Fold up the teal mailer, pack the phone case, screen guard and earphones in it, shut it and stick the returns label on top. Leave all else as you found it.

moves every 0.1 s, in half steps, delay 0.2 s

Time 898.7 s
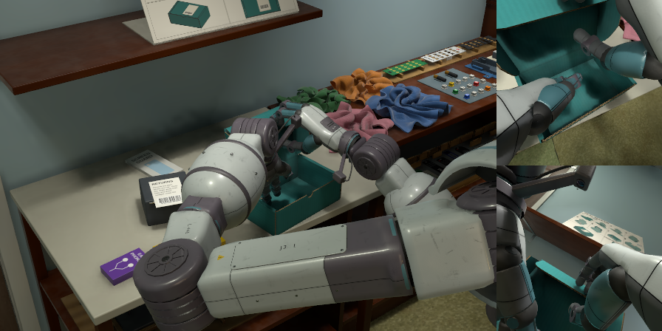C532 R516682588436554554458416535033t523535650i529593653m507586650e642744506 L525714551560577479537450422035t572372592i538323620m506310625e468665431

R551456501490494487500t499487503i500505501m499510503e564448626
R579468487490494489500t499491502i500501501m499504502e569468577 Lm491508509
R592472479490494487500t499490501i500504500m499506501e563480548
R572478482493496491500t499491500i500506500m500506500e545484530
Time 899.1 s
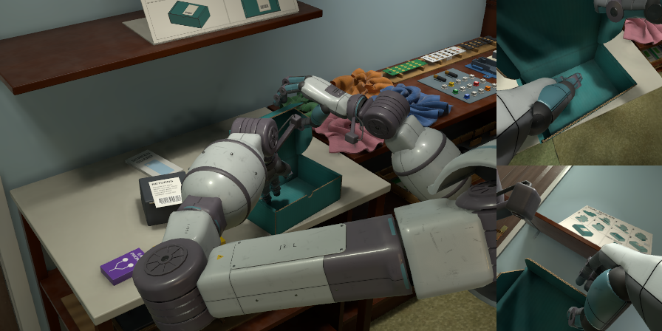C532 R525669589441567545446426540049t522526652i529596654m506595653e654732541 L525714551560577479537450422035t572372592i538323620m506311626e467665431

R533490491495498495500t499492500m500506500e522492515
Re503498504 Lm492510509
hold
Lm492509509
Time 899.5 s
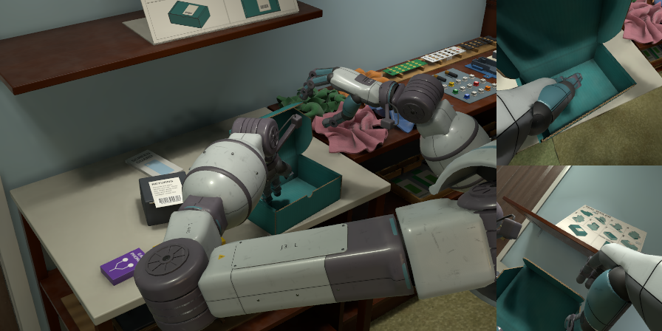C532 R537665585444572541442430542066t521515653i529602654m506602654e660730545 L526714551560577479537449422035t572372592i538323620m506310626e468665431

R517506506497498496500t500497500i500502500m500502500 L502516498487500492500m492507507
R548510512493496491500 L500504502491500495500
R573512516490494487500 L501494506495498497500
R581512515490492487500t500497500i500503500m500503500 L501488508496496499500m494506505
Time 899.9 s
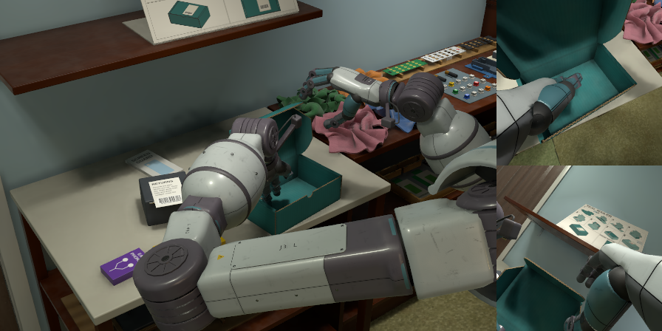C532 R540666586445574539440432542070t521513653i530603654m506603654e664729547 L525714551559578479537451421034t572372592i538323620m506312628e467665431

R581512513490492485500 L498494512498488502500m497504503
R581512513488492486500t500496500i500504500m500504500 L493508523504480512500m504496496
R579512513488492486500t500498500i500502500m500502500 L490516530506480513500m507492493e500496512
R579514513490494485500t500496500i500504500m500504500 L486514532505484509500m507492493
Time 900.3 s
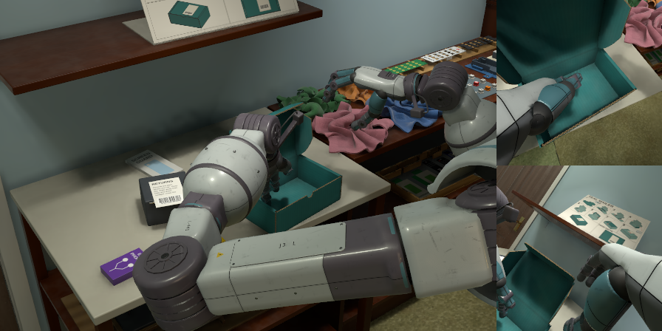C532 R557669588451581531431442543075t521510653i530606654m506606654e682724553 L525713554558580484544453424031t572372592i538323620m498319634e468665433

R579514513490494485500t500498500i500502500m500502500 L484508528505490505500m504496496
R579514513488492486500t500495500i500505500m500505500 L481504525m502499498
R579512513488492486500t500498500i500502500m500502500 L491494509m501497495
R579514515490494485500t500495500i500504500m500504500 L512480486m501498497
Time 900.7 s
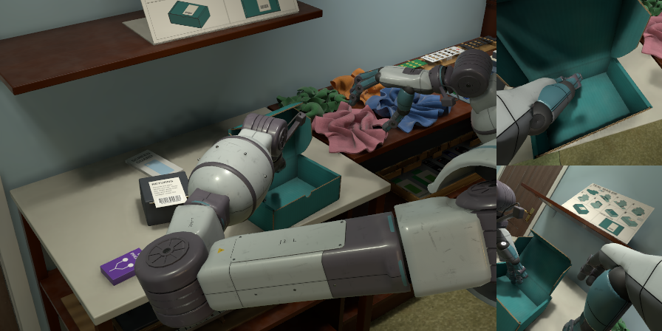C532 R575672591458588522423453543082t521507653i530609654m506609654e699718555 L522715561554584493554459427034t572372592i538323620m506311628e468665436

R579514513490494485500t500498500i500501500m500501500 L529462464m500500499
R578512511490492485500t500495500i500504500m500505500e564468497 L536442453m500498497
R579512513490492485500t500498500i500502500m500502500e560470494 L533430447500502500500m500500499
R577514516490494485500t500496500i500505500m500505500 L524428442500506500500m500499499
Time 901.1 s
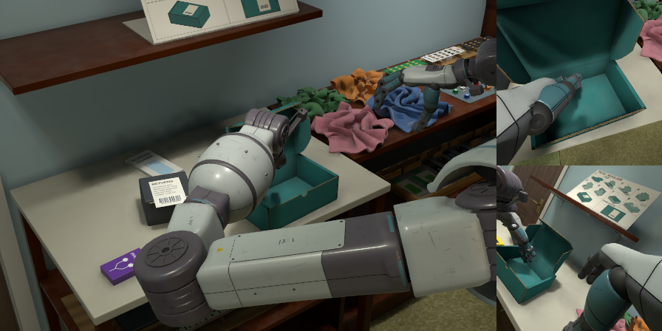C532 R592676593467593513417464542090t521503653i530613654m505613654e715711555 L525709557554584493554459427033t572372592i538323620m507315632e467662432

R577514514488494484500t500499500i500502500m500502500 L505440433502512502500
R578514511488494484500t500496500i500505500m500505500 L479456420505522503500m500494493e488462413
R579514513490492485500t500498500i500502500m500502500 L457470409506530503500
R576514512490492485500t500495500i500505500m500505500e546476486 L447476408508532503500
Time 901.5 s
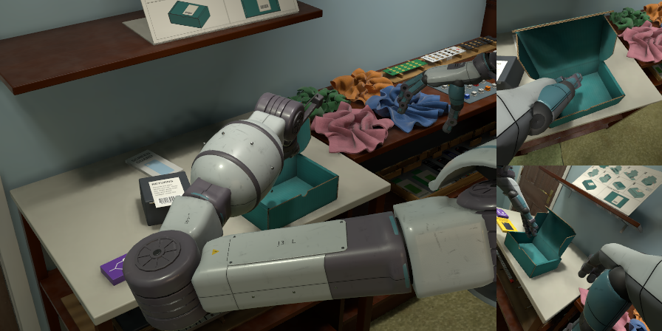C532 R609679596476597504411477540098t521499653i530617654m505617654e728704552 L528696544552585492551462423032t572372592i538323620m507316633e464655419

R577514514490494483500t501498500i500501500m500501500e541476488 L443482409509532505500
R577514514490494483500t501496500i500504500m500504500e539474489 L441482411509530509500m500499498
R579516515490494483500t500498500i500501500m500502500e539472489 L448486418506522515500
R579518513490492483500t500495500i500505500m500505500 L464498428502512526500m500499499
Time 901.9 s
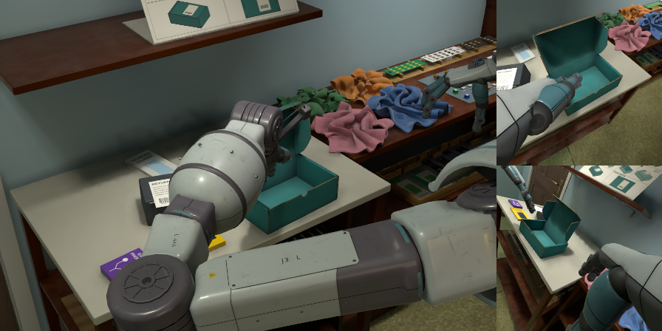C532 R627681598487599496407489536106t521495653i530621654m505621654e737699548 L516690524545588487533470411034t572372592i538323620m507313630e465647394

R579516515490492485500t500499500i500501500m500502500 L478506446498500533500m500499499
R577516516490494485500t500496499i500504500m500505500 L489512461497492535500m500495494
R560512512492496487500t500496499i500504499m500505500 L495512476498492527500
R529506506 L497506490m500498496
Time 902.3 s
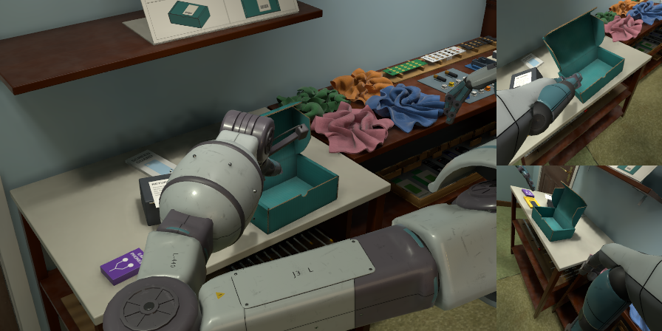C532 R644685600497599488405501531114t521490653i530625654m505625654e745694545 L508691510527595487533478408033t572372592i538323620m507314631e468642382

L498502498499500504500m500499498
L498502500
R498502500500500498500
hold
